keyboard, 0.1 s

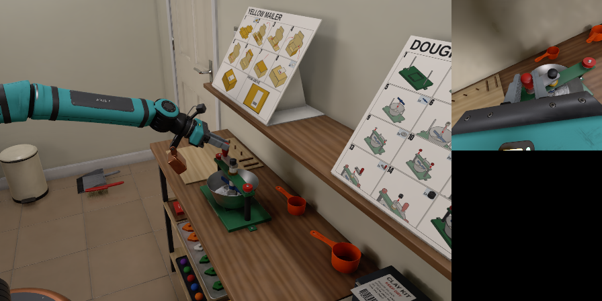R -16 524 1082, 85 52 9, 11 0 -99, 23. Base. Camera 722, -1 45 89, 100 2 0

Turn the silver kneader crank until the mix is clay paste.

> d20 s10 x6
